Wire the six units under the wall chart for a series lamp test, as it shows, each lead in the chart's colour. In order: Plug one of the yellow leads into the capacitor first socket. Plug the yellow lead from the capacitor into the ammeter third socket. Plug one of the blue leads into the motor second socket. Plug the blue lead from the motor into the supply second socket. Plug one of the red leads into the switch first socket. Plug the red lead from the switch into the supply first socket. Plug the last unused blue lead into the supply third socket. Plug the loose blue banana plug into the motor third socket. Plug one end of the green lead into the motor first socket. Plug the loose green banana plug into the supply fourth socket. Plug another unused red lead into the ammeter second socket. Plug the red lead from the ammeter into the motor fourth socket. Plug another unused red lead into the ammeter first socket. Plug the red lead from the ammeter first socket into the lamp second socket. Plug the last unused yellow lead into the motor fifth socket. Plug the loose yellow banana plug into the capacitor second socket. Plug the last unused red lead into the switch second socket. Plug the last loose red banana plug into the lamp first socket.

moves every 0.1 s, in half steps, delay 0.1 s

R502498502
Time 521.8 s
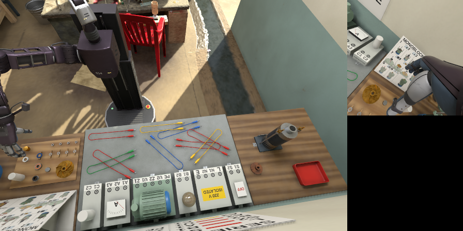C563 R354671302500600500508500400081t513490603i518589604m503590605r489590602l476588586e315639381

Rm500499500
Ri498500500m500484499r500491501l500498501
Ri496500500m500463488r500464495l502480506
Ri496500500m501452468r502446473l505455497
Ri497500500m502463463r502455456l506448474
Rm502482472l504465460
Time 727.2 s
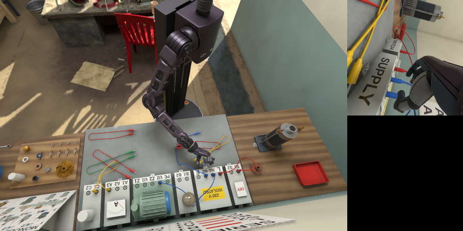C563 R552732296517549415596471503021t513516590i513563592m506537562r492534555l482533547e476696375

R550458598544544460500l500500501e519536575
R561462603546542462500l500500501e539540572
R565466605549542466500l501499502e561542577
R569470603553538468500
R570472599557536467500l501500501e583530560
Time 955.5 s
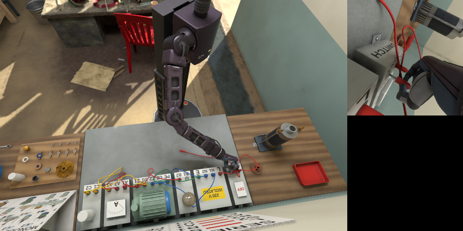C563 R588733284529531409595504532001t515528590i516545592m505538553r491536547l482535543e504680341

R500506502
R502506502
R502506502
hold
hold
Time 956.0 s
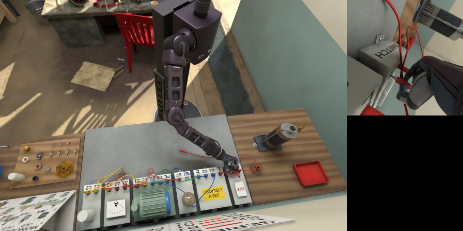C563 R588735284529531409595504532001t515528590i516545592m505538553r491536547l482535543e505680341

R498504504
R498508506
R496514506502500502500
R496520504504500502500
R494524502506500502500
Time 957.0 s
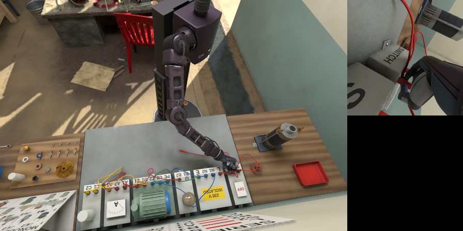C563 R587739284529534411595503532000t512529589i515547593m505538553r491536547l482535543e508681342

hold
hold
R496510504500500502500t506521486i507473477m500500501r500500501
R500500504500500500500t504510495i503487490m500499504r500498502l501499503
R500500506t502495501i499507498m500498507r500498505l501498506
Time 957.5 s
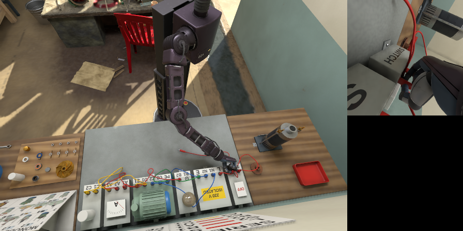C563 R587739284529535411595502531000t512529589i515547593m505538553r491536547l482535543e507681342

Rt501488501i498515499m500500505r500498507l500499504
R498500510t501486501i498517499m500500503l500499502
R499496512i498515499m500501504l500500501
R495492520500498502500t500496500i499510499r500500502l500500501
R487490529500494506500
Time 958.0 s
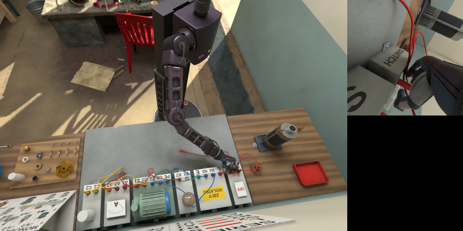C563 R587739286529535411595502532023t514515590i513565591m505537560r492533554l482533548e504681342

R476484541503486514500t500501500l500500501
R462474550507476524500i500496501l500500501
R442470557512464536500i501495501
R421472560514456543500i501495501
R398482559516456549500
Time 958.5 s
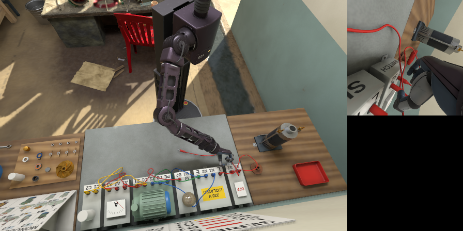C563 R577734298538547420584519551022t514516590i514564591m505537562r492533555l482533549e489664333

R386494557518460549500
R378506549522466549500
R378516545524470549500
R382524539526474549500e502440492
R389532533530476551500e500472498
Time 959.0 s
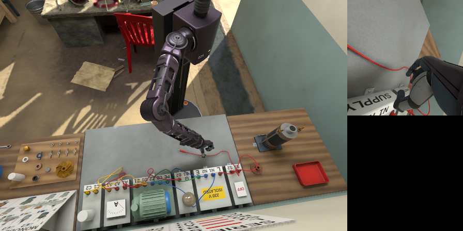C563 R547736312535575443551535578021t514516590i514563592m505537562r492533555l482533549e485639328

R405542524534480551500e506506500
R425544517536486546500e516530499
R452536510530492537500e522536499
R474524505519496523500e520530499
R490512504511498512500e514516499
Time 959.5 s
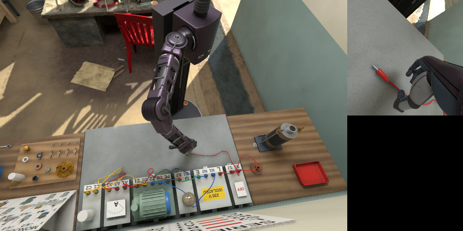C563 R528745317512594469529527592021t514516590i514563592m505537562r492533555l482533549e487643328

Re506506500
hold
hold
hold
hold
R490506502t501509500i501488500l501499501e488508505
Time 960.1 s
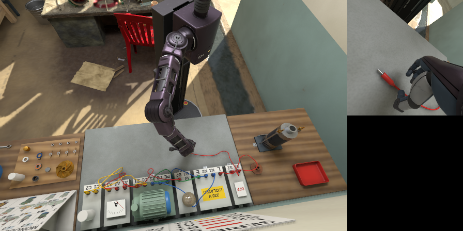C563 R526747318507596474526524593021t514516590i514563592m505537562r492533555l482533549e489645328

R476512505e474516509
R464518508498502500500t501509500e465520514
R460518510t500505500i500498500e465518514
R460518510500502500500t500501498i501494497m500500499r500501499l500500499e469518513
R466520507500502500500t500497500i500499500m500499500r500501500l500501500e475520513
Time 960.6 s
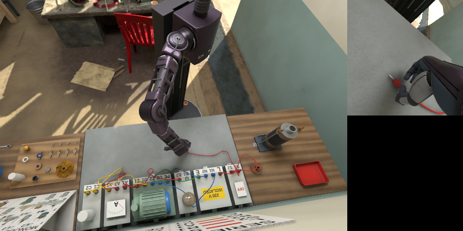C563 R518751319507596473527524593005t515526590i515551591m505537562r492533555l482533550e482649330

R480520505t500501500l500501500e488520509
R494518502m500500501r500500501l500500501e500516504
R502514502t500503500i500499500
R500512502t501510495i502489494m500500498r500500498l500500499
R500508502t500501500i500501500m499500500r500500499l500500499
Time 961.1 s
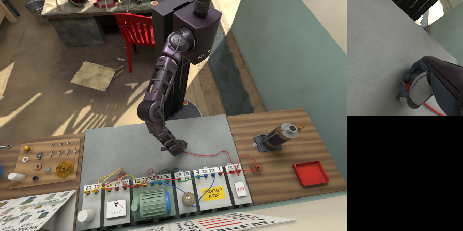C563 R515756320506596473528524593001t515528590i515548591m506537562r492534556l482533550e481653332

Rr500499500
Ri499507503m500500501r500500501l500500501
Ri499507503
Ri499507503
Rt500506500i500499502
Ri500498502
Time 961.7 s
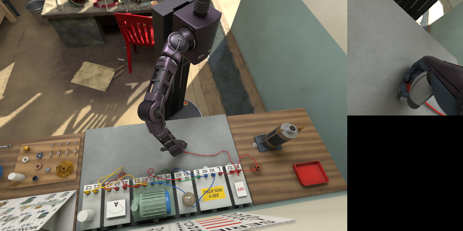C563 R515756319507596473528524593001t515529590i516548590m505536562r492534556l482533550e481653332

Ri500497501
Rt500504500i500496501
Rt501504497i501497498l500500499
Rm500500499r500500499
Rt501504497i501496498m500500498r500500498l501500498
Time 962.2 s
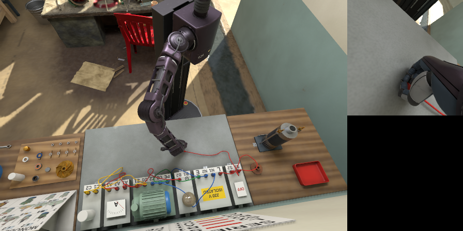C563 R515756320507596473528524593000t515534590i516546591m505536562r492534555l482533550e481653332

hold
Rt500504499m500500498r500500498
Rt500505498i500495498l500500499
R500502508500502502500i501494497
R503502524502504506500t501506497m500500499l500500499
